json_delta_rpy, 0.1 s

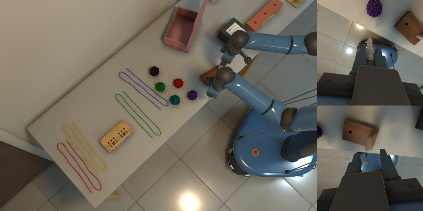R 540 -1 969, 8 0 -100, 0 -100 0, 42. L 522 190 984, 9 0 -100, 0 -100 0, 19. Base. Camera 492 751 2366, 15 -26 -95, -87 -49 0

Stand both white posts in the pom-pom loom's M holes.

{"right": {"rotation": {"roll": 0.1, "pitch": -0.2, "yaw": 0.0}}, "left": {"grip": 0.00}}
